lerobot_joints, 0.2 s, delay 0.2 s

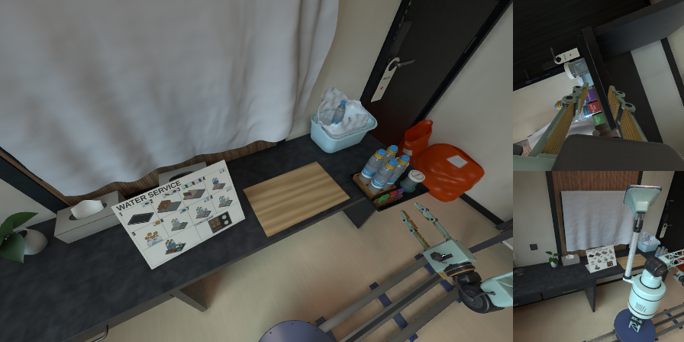R joints 38 79 113 106 90 -73, 770 -172 12, 80 59 -6, -32 35 -88, 53. Torso joints 124. Base. Camera 50 245 819, 58 30 -76, 46 -89 0
{"j1.pos": 38.5, "j2.pos": 78.9, "j3.pos": 112.5, "j4.pos": 105.6, "j5.pos": 89.7, "j6.pos": -73.0, "grip.pos": 30, "t1.pos": 123.5, "forward.pos": 0.0, "left.pos": 0.0, "turn_left.pos": 0.0}

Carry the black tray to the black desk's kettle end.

{"j1.pos": 38.5, "j2.pos": 80.5, "j3.pos": 111.9, "j4.pos": 106.0, "j5.pos": 92.7, "j6.pos": -73.4, "grip.pos": 30, "t1.pos": 123.7, "forward.pos": 0.1, "left.pos": 0.0, "turn_left.pos": 0.0}
